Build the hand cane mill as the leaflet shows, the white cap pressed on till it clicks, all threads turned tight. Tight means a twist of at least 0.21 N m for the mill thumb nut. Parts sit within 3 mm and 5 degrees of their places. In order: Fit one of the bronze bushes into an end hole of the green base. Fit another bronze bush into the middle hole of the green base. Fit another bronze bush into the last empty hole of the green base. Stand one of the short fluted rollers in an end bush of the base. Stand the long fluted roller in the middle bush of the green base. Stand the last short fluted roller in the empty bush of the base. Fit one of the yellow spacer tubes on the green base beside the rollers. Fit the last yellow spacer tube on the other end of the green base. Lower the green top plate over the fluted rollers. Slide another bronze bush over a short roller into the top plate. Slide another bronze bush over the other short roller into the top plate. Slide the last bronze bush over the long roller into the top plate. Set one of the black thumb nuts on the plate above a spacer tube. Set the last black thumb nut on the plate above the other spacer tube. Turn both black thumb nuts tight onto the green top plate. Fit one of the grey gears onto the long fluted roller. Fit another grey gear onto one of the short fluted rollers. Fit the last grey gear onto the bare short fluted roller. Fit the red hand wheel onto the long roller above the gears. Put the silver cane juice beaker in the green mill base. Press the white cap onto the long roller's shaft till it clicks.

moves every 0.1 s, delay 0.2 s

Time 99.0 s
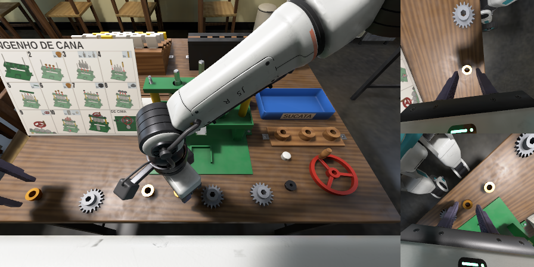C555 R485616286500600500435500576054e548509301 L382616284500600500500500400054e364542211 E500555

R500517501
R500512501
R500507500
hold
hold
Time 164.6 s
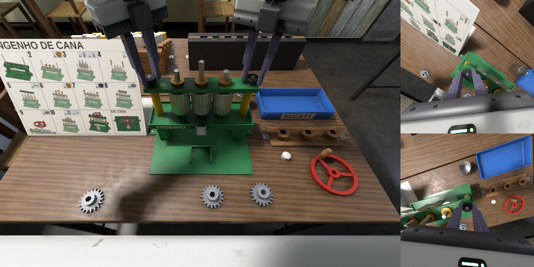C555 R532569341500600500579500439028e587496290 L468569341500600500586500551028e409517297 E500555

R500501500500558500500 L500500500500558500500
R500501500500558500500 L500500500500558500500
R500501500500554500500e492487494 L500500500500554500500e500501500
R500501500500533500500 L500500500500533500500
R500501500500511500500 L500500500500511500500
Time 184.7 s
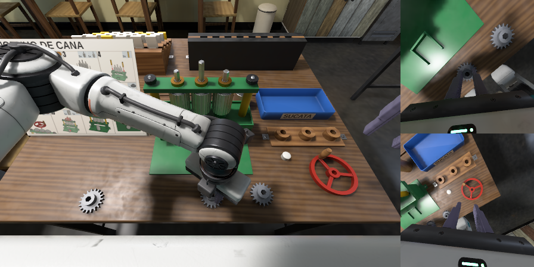C555 R591572299501600500577499436039e635520241 L508620284500600499581500441028e436539305 E500555

L498443515500492500500e493466499
L497442520500491500500
L497442524500491500500
R500499500 L497444527500491500500
L496446530501491500500
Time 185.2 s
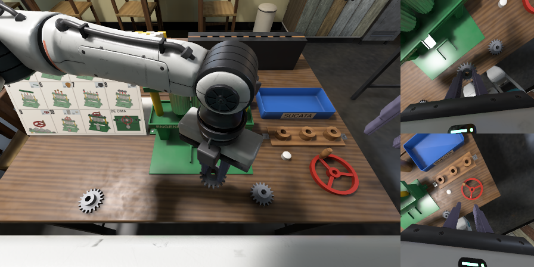C555 R591571299501600500577499436039e635520241 L507590292500600499588499453028e432522304 E500555

L495448533501491500500e499475495
L495450537500491500500e501474494
L495453540500490500500e505474493
L495456543501489500500e508471491
L494460545501488500500e513473491
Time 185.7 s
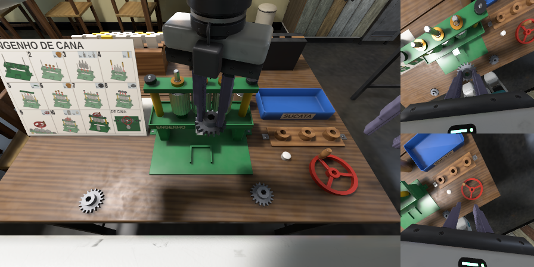C555 R591571299501600500577499436039e635520241 L504562311500600499595499470028e431509301 E500555

L494469547501487500500e517483494
L494480546501487500500e520493498
R500500500 L495496538501488501500e516500499
L496510527501490501500
L498514515
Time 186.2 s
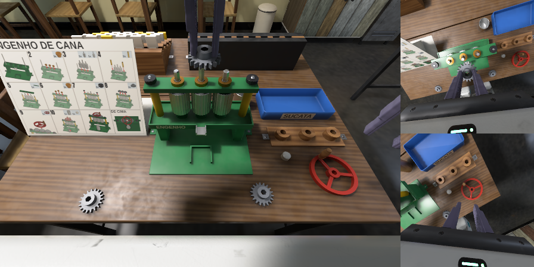C555 R591571299501600500577499436039e635520241 L501545335501600499600499493028e441501298 E500555

L500512505
L500507500
L499502499500499500500
hold
L500499500
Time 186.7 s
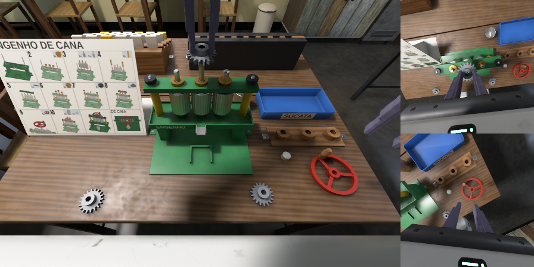C555 R591571299501600500577499436039e635520241 L500550341500600499600500500028e441503300 E500555

hold
L500503499
L500506498500501500500
L500506499
L500505500
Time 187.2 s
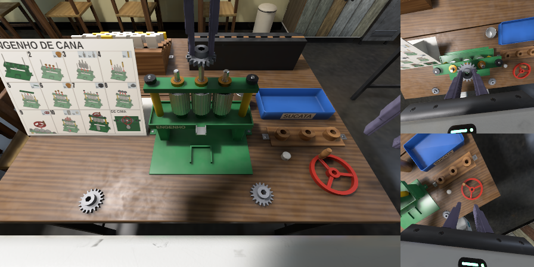C555 R591571299501600500577499436039e635520241 L500552340500600499600500500028e440504300 E500555

L500506500
L500506500
L500504500
hold
hold
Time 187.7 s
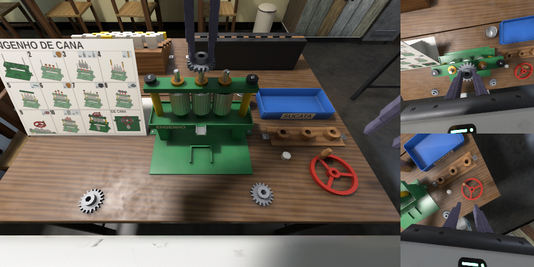C555 R591571299501600500577499436039e635520241 L500555340500600499600500499028e439506300 E500555

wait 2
L500505499
L500512499
L500517500
L500517500e495505501
L500513500
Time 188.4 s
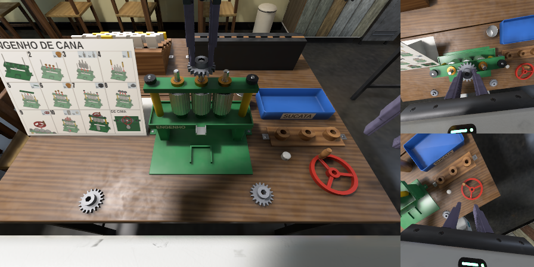C555 R591571299501600500577499436039e635520241 L500559340500600499600500499028e438509301 E500555

L500508500
L500504500
hold
hold
L500501500500500500512
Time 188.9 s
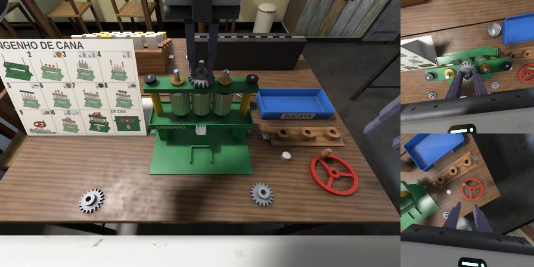C555 R591572299501600500577499436039e635520241 L500565340500600499600500499028e437510302 E500555

hold
hold
hold
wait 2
R493504498500498500515 L500491500
R483510495500496500500 L500482500500500500513
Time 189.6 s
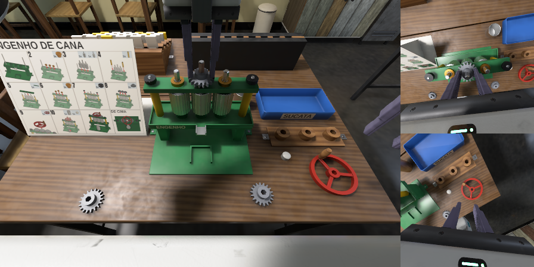C555 R591572299501600500577499436039e635520241 L500565340500600499600500499040e437510302 E500555

R469519492500496500500 L499473499
R458527489500496500500 L496467497
R453532487500495501500 L487472490498502500500
R451534486500496501500 L476483481497503500500e475486493
R450537487500496501500 L464497473496503500500e457488490
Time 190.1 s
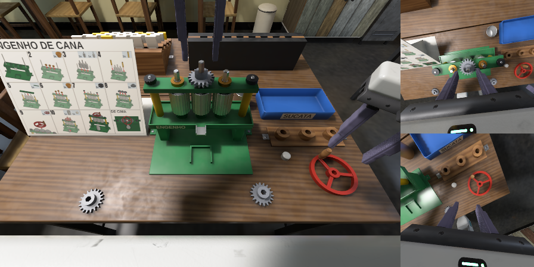C555 R572583294501600500582499443054e632515249 L497551338500600498600500498053e437504300 E500555

R452539487500496501500 L456508467495503500500e447499490
R457540488500497501500 L454517465495502500500e446509490
R462539489501497501500 L455523465496502501500e448514487
R471536491501497501500 L457528466496502501500e451518485
R482531494500498501500 L458530467496502500500e454519482
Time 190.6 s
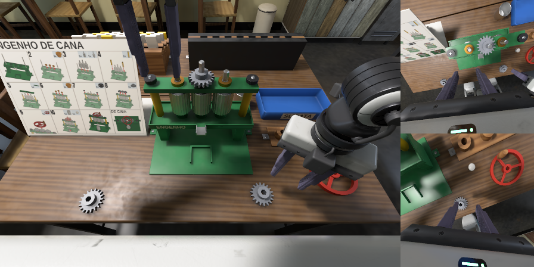C555 R548605287501600500586499448054e616509276 L475556321500600492600500493053e409505293 E500555

R491522498500499501500 L459532468496502500500e457520479
R497513500 L460533469496502501500e460521477
R500506500 L461535470497502501500e463521474
L461536471497502501500
L462537471497502501500
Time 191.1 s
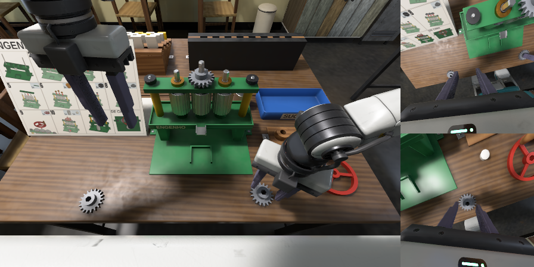C555 R543616286500600500587500450054e609513284 L452574303499599487599500489053e385516281 E500555

R500500500 L464539472497502501500
L465540473497502500500
L466541475496502501500
L470541477497502501500
L475540481498502501500
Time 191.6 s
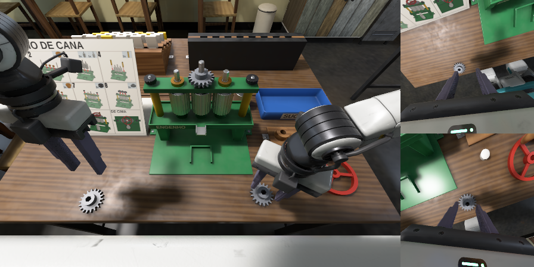C555 R543616286500600500587500450054e610514284 L432596288497598481599500486053e370529261 E500555

L482534486498502501500
L488528491
L494520496
L498512499500500500500
L500505500
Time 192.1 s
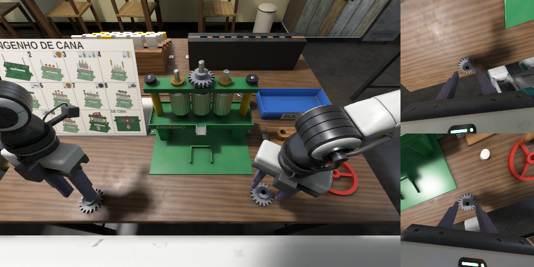C555 R543616285500600500587500450054e610514284 L423614281496597478599500483053e366535252 E500555

hold
hold
R501508501e506515500
R501516502500501501500e508525500
R501517501
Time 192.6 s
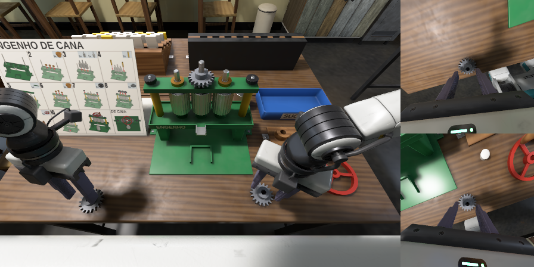C554 R543617286500600500587500450054e611516284 L423615281496597478599500483053e366535252 E500555

R500512500500500500500
R500506500 L500501500
R500502500
hold
R500500500500500500460
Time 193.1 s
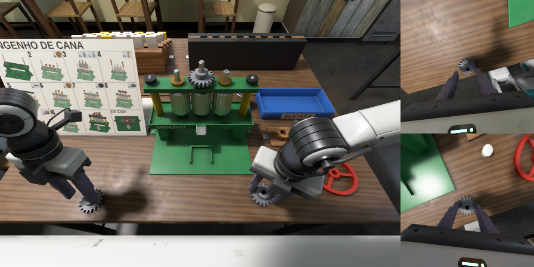C555 R543623286500600500586500450054e611522285 L423615281496597478599500483053e366535252 E500555

R500500500500500500460
R500500500500500500460
hold
R500500500500500500460
R500500500500500500472
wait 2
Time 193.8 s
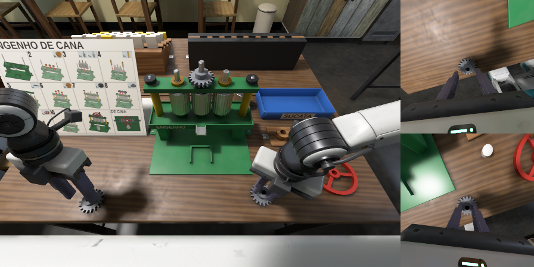C555 R543623286500600500586500450029e611522285 L423615281496597478599500483053e366535252 E500555

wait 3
R500491501
R499480503500498500500
R496465507500495500500
R493452512500492500500
R491446518500490500500e497470492
R489445522500489500500
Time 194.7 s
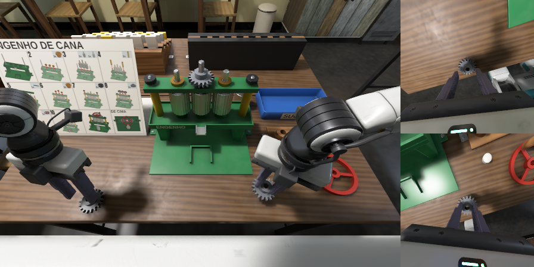C555 R542608289500600500590500456029e612514282 L423615281496597478599500483053e366535252 E500555

R486447526500489500500
R485449528500490500500
R484450531500490500500
R483452534501489500500
R481454536501489500500e475483509
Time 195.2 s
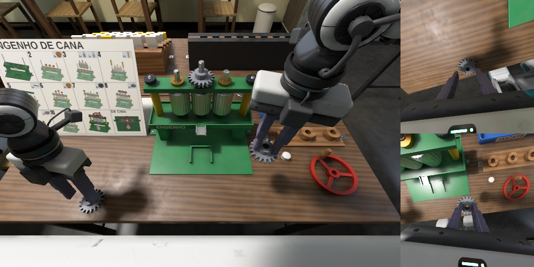C555 R534579304500600499597500475029e606502282 L423615281496597478599500483053e366535252 E500555

R480456538501489500500e471484510
R479460540501488500500e467489513
R478465543501487500500e464492515
R478473543501486500500
R480483541501486500500
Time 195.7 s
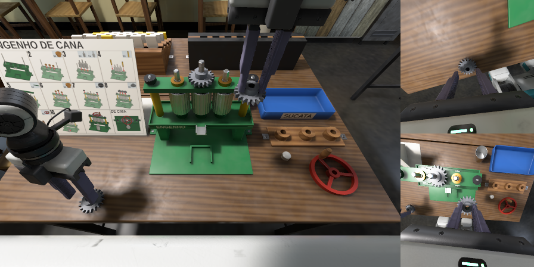C555 R523555325500600499600500499029e588494289 L423615281496597478599500483053e366535252 E500555

R485499533501488500500
R490511523501491501500
R495514513
R499511504501499500500
R500505501
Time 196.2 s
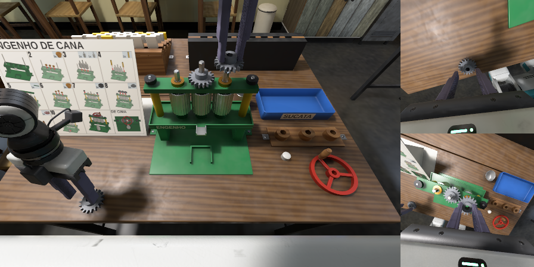C555 R515555340500600499598500518029e575498295 L423616281496597478599500483053e366535252 E500555

R500501500
hold
hold
R500503500
R500506500
R500506500
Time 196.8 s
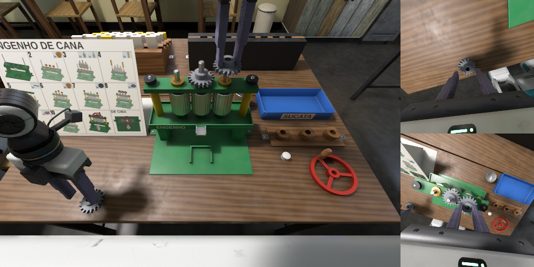C555 R515557340500600500598500518029e575499296 L423616281496597478599500483053e366535252 E500555

R500505500
R500509500
R500513500
R500512500
R500508500
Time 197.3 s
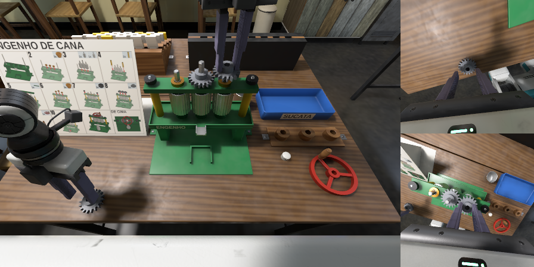C555 R515562341500600500598500518029e576501297 L423616281496597478599500483053e366535252 E500555

R500503500
hold
hold
R500501500500501500512
hold
hold
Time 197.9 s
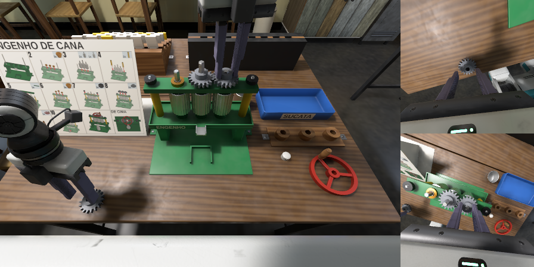C555 R515565341500600500598500518029e576502297 L423616281496597478599500483053e366535252 E500555

hold
hold
hold
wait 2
R500491500 L501508500500493500500
R502482499500498500485 L502516500500487500500
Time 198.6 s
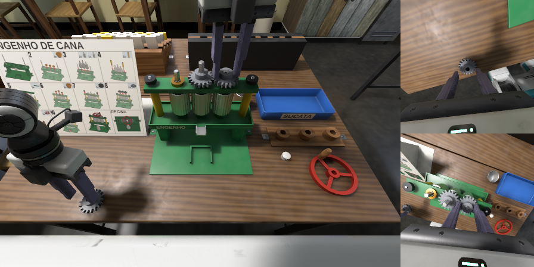C555 R515565341500600500598500517041e576502297 L423616281496597478599500483053e366535252 E500555

R510478495500492500500 L501517500500490500500
R521479491500485500500 L500513500500497500460
R536488485500479500500 L501506500500500500460
R549499479499477500500 L500501500500500500460
R555509476499478500500e553509477 L500500500
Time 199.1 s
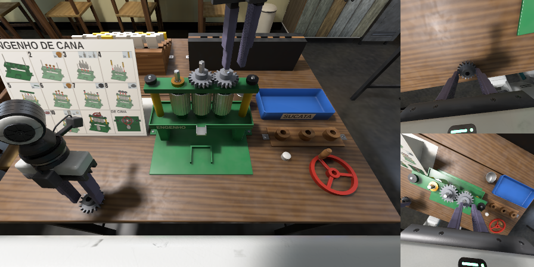C555 R522556338500600501594500534026e585499293 L423623281499597477600500496053e366537253 E500555

R555516476500480500500e552513473
R553521476500482500500e548518472 L500500500500500500467
R552525477499483499500e544521470
R551528478499484499500
R550529478499485500500
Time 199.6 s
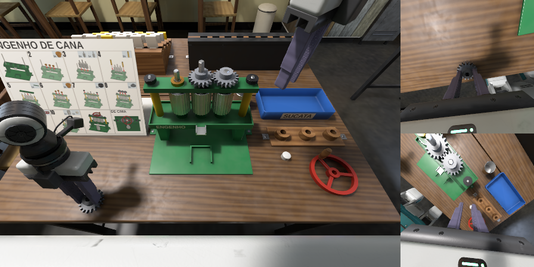C555 R551563325499600501574500567026e614508278 L423622281499597477600500496033e366537253 E500555

R549530478499485500500
R548532479499485499500
R546534480500485499500
R546536480500484499500
R545537480499484499500
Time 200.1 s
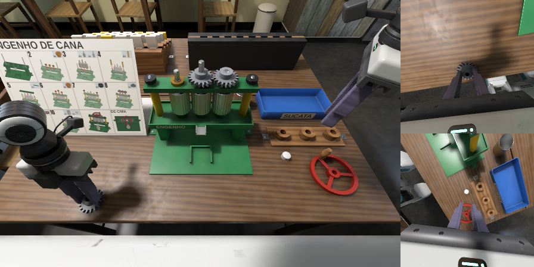C555 R579580313499600500551500586026e632523255 L423622281499597477600500496033e366537253 E500555

R542538481500484500500
R538540483500484500500
R534539485500485499500
R525534489500488499500
R516529493500491500500
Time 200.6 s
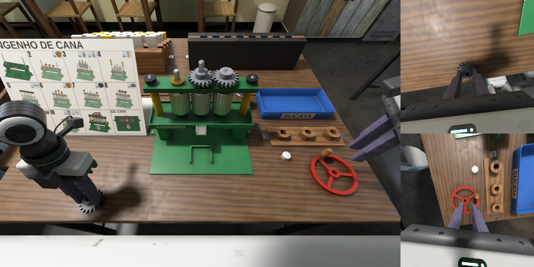C554 R602602302499600500522500597026e637533234 L423622281499597477600500496033e366537253 E500555

R508521497
R502513500
R500506500
hold
hold
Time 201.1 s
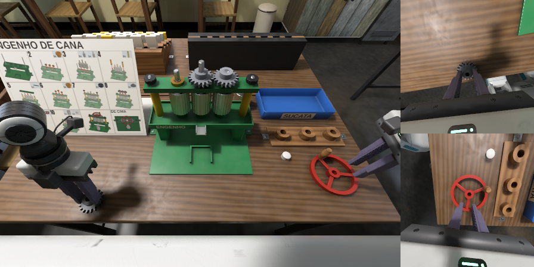C555 R608614300499600500512500599026e637534231 L423622281499597477600500496033e366537253 E500555

hold
L501491501500499500500
L503481503500497500500
L510466509500494500500
L517454516500491500500e505486517
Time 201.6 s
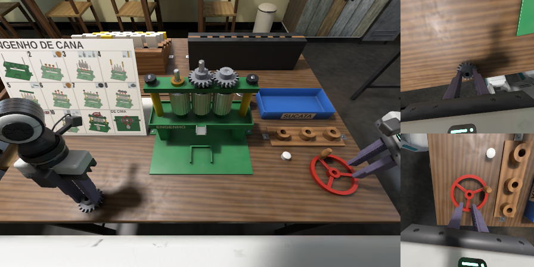C555 R609614300500600500512500599026e637534231 L424618281500597478600500498033e366536252 E500555

L523450522500489501500e510482525
L526451525500489500500
L528452527499490500500
L530453529500490500500
L532455530500490500500
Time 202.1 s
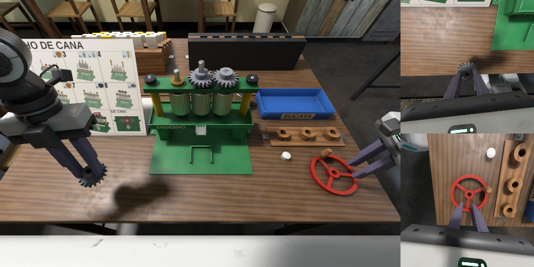C555 R609614300500600500512500599026e637534231 L437592294504597477598500517033e372528266 E500555

L532457531500491500500e527478531
L533459532500491500500e530476529
L534460533501490500500e532479527
L535462534501490500500e537478526
L537464535501490499500
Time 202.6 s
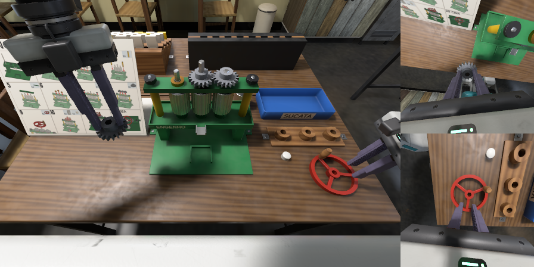C555 R609614300500600500512500599026e637534231 L455568311507597478593501536033e389516284 E500555

L538467537501489499500
L538471538501488500500
L538479538501488500500
L536488536501488500500e547490513
L528501529501489500500e534497508
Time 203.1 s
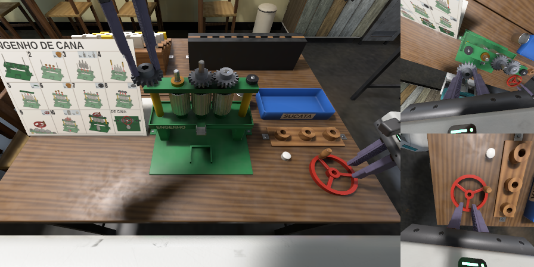C555 R609615300500600500512500599026e637534231 L476551331512597480584501555033e414507296 E500555

L518512520501491500500e519503505
L508515511
L503512504
L500507500
R500500500
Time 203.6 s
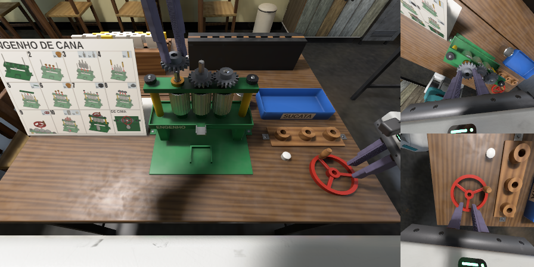C555 R609614300500600500512500599026e637534231 L486556341514597482576501565033e425507300 E500555

hold
hold
L500502500
L500505499500500499500
L500506499
L499506499
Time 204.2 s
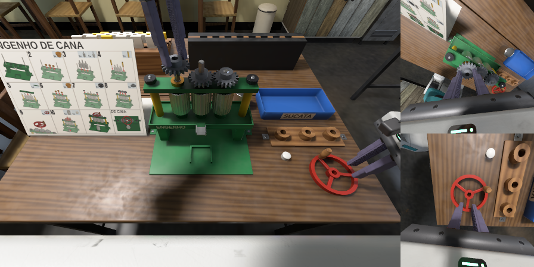C555 R609614300500600500512500599026e637534231 L485557341514597483576500565033e424508300 E500555

L500510500
L500513500
L500512500
L500508500
hold
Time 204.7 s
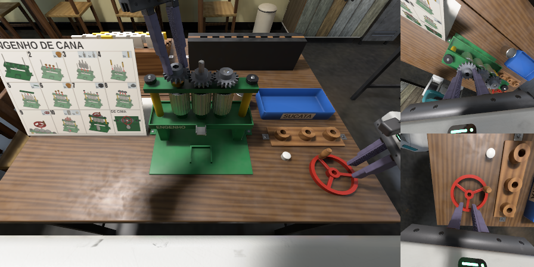C555 R609614300500600500512500599026e637534231 L485563340515597483576500565033e422511300 E500555

L500500500
hold
hold
L500500500500500500510
L500500500500500500508
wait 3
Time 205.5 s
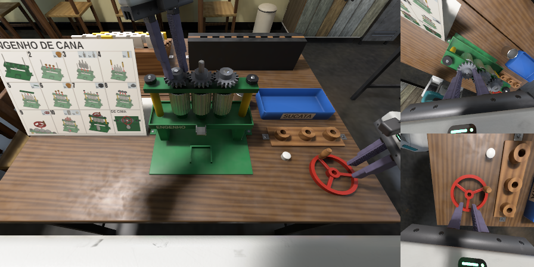C555 R609614300500600500512500599026e637534231 L485565340515597483576500565043e422512300 E500555

hold
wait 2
R500508501500499500500 L500492500
R499516502 L498483499
R499519502 L491476495501500501500
R500519501500500499500 L481475490502500502500e484484490
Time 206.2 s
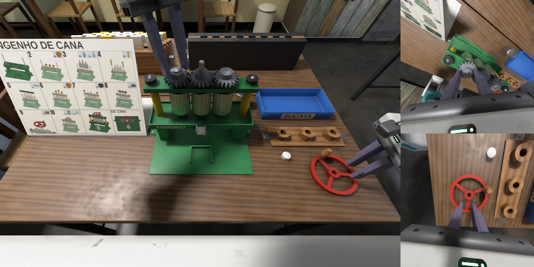C555 R608618300500600500511500599026e637534233 L485561340515597483576500565041e422510300 E500555

R500516500 L466482482503500503500e467486485
R500511500500500500474 L453492475503500503500e452495480
R500505500 L447502473503500502500e447503476
L447509472503500503500e448506471
R500500500 L447513471502500503500e452510469
